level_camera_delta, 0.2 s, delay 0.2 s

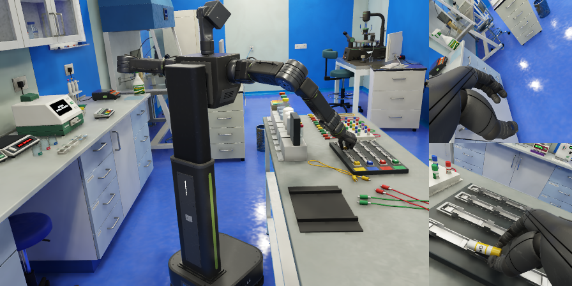R 549 571 1519, 2 91 42, 100 0 -4, 3, tips 13 28 104, 13 50 105, 5 37 55, -9 35 49, -18 35 44. L -286 409 2261, -1 100 0, 10 0 -99, 36, tips 13 -15 105, 20 -64 105, 6 -64 105, -8 -34 55, -18 -33 50. Base. Camera 614, -2 32 95, 100 6 0

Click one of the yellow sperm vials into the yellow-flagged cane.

R500504501500500500497t501507498i501494498m500500500r500500500l501499501 L500500500500500500500t500500500m500499500r500500500l500500500 B500500500
